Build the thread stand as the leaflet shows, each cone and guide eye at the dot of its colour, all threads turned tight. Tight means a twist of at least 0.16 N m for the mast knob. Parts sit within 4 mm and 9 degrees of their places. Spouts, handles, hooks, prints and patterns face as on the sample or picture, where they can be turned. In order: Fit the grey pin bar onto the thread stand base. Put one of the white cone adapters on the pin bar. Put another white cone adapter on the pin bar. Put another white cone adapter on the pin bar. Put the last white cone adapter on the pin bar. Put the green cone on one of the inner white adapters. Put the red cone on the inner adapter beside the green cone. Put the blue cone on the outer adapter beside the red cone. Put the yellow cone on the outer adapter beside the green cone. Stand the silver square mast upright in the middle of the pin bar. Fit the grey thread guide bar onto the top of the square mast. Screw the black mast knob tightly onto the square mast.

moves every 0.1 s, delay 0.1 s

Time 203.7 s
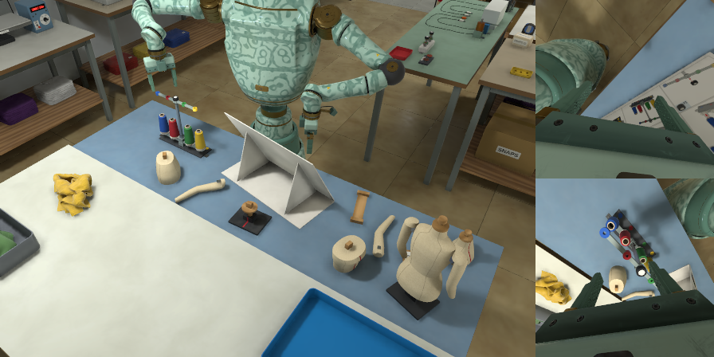C541 R395714633504599491591500541083e373654706 L546754590500600501492501400110e615676593

R462514527492500497500e516483540
R472516534492500497500
R491517540491500496500
R509518543491500496500
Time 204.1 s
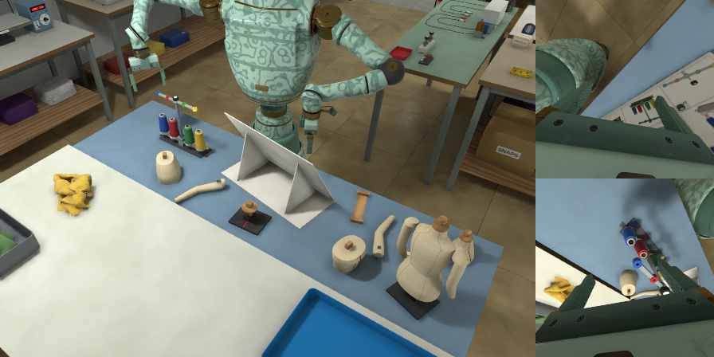C541 R379720644509597479591500541110e380645724 L546754590500600501492501400110e615676593

R522516541492500497500e529487537
R530515538494500497500e529491534
R532514536494500497500
R530513533495500497500
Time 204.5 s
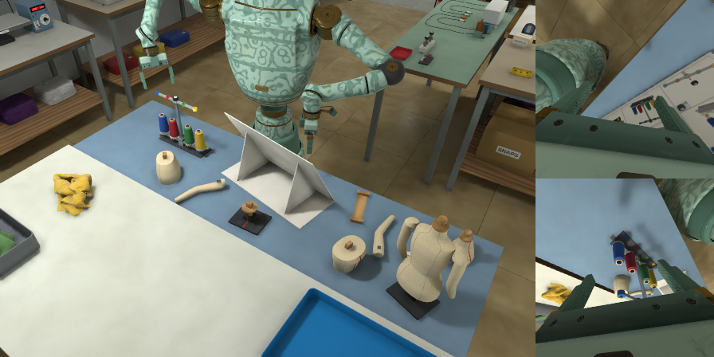C541 R389729664514593467591500541110e396638743 L546754590500600501492501400110e615677593

R524510526496500498500
R516506518497499499500e517499513
R508503509499499499500e509501508
hold
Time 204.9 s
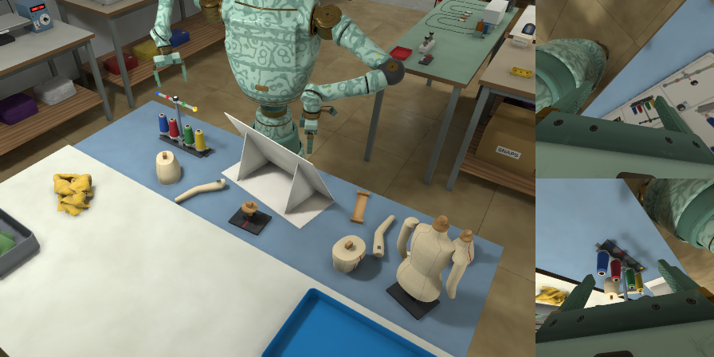C541 R398732674516591461591501541110e403637749 L546754590500600501492501400110e615677593

hold
R500500500
hold
hold
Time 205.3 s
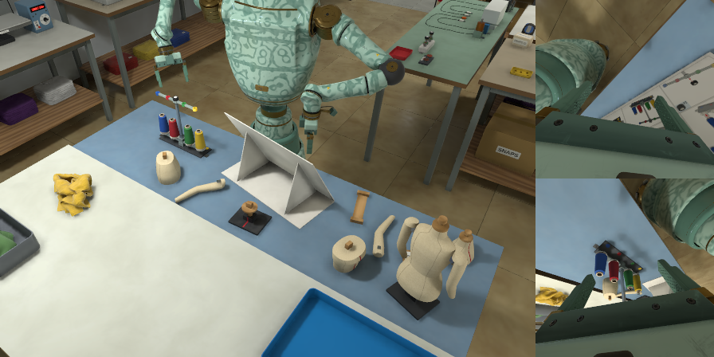C541 R398733674517591461591501541110e403637749 L546754590500600501492501400110e615676593

hold
hold
hold
hold
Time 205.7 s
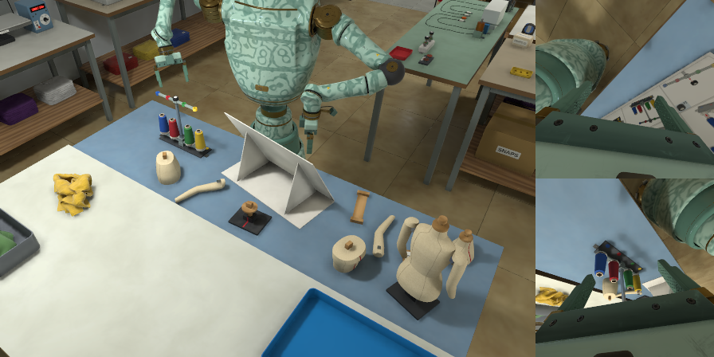C541 R398733674517591461591500541110e403637749 L546754590500600501492501400110e615676593

hold
hold
hold
hold
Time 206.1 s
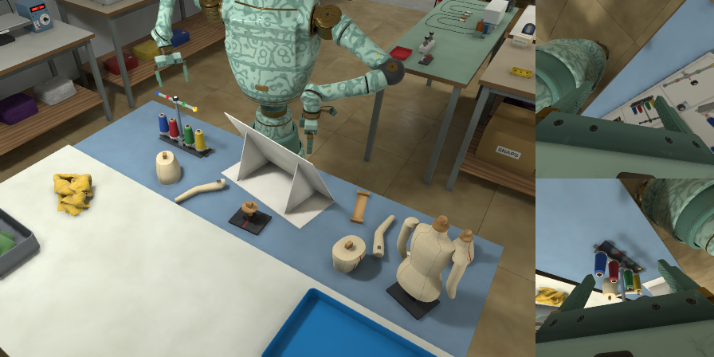C541 R398733674517591461591500541110e403637749 L546754590500600501492501400110e615676593

done
